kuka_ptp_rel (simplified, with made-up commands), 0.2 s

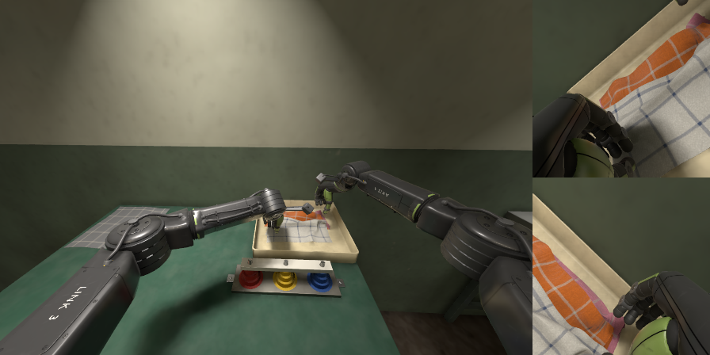R joints 94 26 -94 49 -89 53 -168, 710 -197 891, -1 7 -100, 97 23 1, 40, tips 15 19 125, 21 74 126, 4 74 125, -12 75 122, -28 77 109. L joints 86 10 -89 72 49 -71 67, 627 -16 846, 6 0 -100, -100 4 -6, 5, tips 15 -39 122, 21 -58 124, 4 -60 125, -13 -61 122, -28 -64 109. Torso joints 306. Base. Camera 116 3 1306, 90 4 -44, 4 -100 0

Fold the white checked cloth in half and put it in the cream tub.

R: PTP_REL {A1 -0.14, A2 -0.02, A3 -0.03, A4 -0.03, A5 -0.04, A6 -0.14, A7 0.01}
R: GRIP(40.0)
L: PTP_REL {A1 -0.63, A2 1.40, A3 -2.20, A4 4.51, A5 -4.50, A6 0.65, A7 5.79}
L: GRIP(13.0)
SET_torso({t1 1.4})
